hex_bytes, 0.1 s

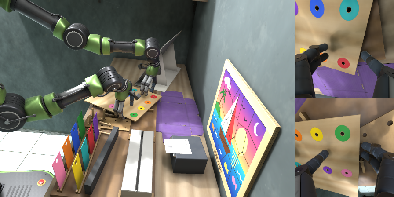R -47 560 849, 12 97 23, -46 26 -85, 72, tips 0 -45 145, 12 44 146, -12 44 147. L 53 559 1034, -13 96 -25, 46 28 84, 71, tips 0 45 145, 12 -44 147, -12 -44 147. Base. Camera 614, 5 50 86, 100 -9 0

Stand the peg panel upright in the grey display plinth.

8037DD80A8008008006DE8008008008008008008008008007FF7D880A8008008006EA800800800800800800800800800800800800
